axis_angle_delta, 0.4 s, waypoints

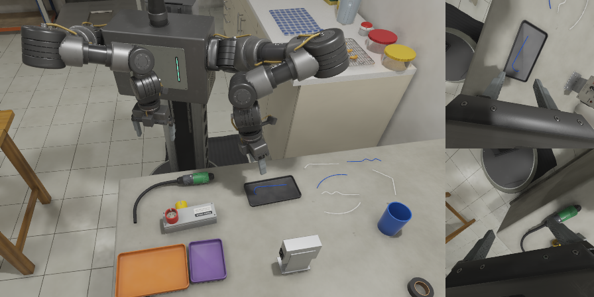R 315 33 162, 0 0 -100, 0 100 0, 110. L 368 396 139, 4 24 -97, 83 53 16, 60. Base. Camera 1051 391 929, -68 -11 -73, -17 99 1

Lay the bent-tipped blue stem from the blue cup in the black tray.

done
